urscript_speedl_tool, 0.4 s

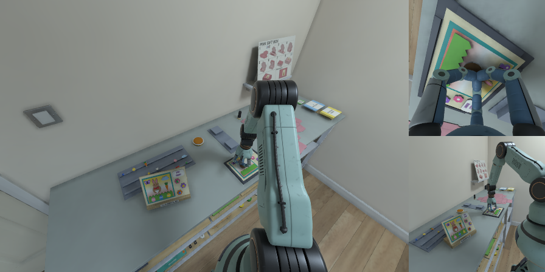R 225 748 554, 3 100 -4, -56 5 83, 0, tips 0 -8 133, 7 3 133, -7 4 133. Base. Camera 769, 0 68 73, 100 0 0

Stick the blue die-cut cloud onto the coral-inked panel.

speedl(in_tool([0.002, 0.001, -0.013, 0.00, 0.00, 0.00]), a=5)
rq_move(249)
set_thumb([0.000, -0.022, 0.003])
set_index([0.022, 0.013, 0.005])
set_middle([-0.020, 0.012, 0.004])
set_base([0.000, 0.000, 0.000])
